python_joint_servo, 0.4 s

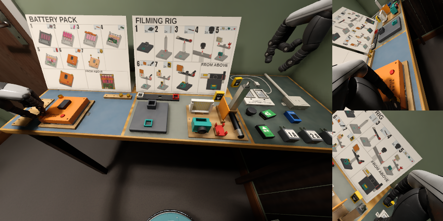R joints 134 75 -68 122 92 -100 46, 478 -331 217, 0 0 -100, 100 0 0, 16, tips 15 25 125, 15 69 126, 6 43 74. L joints 130 71 -107 83 130 -77 -67, 554 384 53, 0 0 -100, -26 97 0, 3, tips 18 -34 124, 16 -58 125, 7 -45 63. Torso joints 101. Base. Head -9 49. Camera 247 -12 345, 65 -10 -75, -16 -99 0
right.servo_j([2.347, 1.306, -1.193, 2.124, 1.603, -1.741, 0.807])
right.gripper.move(0.016)
right.move_thumb(0.015, 0.025, 0.125)
right.move_index(0.015, 0.069, 0.126)
right.move_middle(0.006, 0.043, 0.074)
left.servo_j([2.274, 1.237, -1.863, 1.451, 2.268, -1.342, -1.163])
left.gripper.move(0.003)
left.move_thumb(0.018, -0.034, 0.124)
left.move_index(0.016, -0.058, 0.125)
left.move_middle(0.007, -0.045, 0.063)
torso.move(0.101)
base.move(0.000, 0.000, 0.000)
head.move(-0.156, 0.849)

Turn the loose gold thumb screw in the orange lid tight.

right.servo_j([2.371, 1.296, -1.178, 2.109, 1.617, -1.766, 0.805])
right.gripper.move(0.017)
right.move_thumb(0.015, 0.024, 0.125)
right.move_middle(0.006, 0.044, 0.074)
left.servo_j([2.377, 1.199, -1.973, 1.417, 2.333, -1.395, -1.274])
left.gripper.move(0.000)
left.move_thumb(0.018, -0.061, 0.112)
left.move_index(0.021, -0.031, 0.111)
torso.move(0.092)
head.move(-0.157, 0.849)
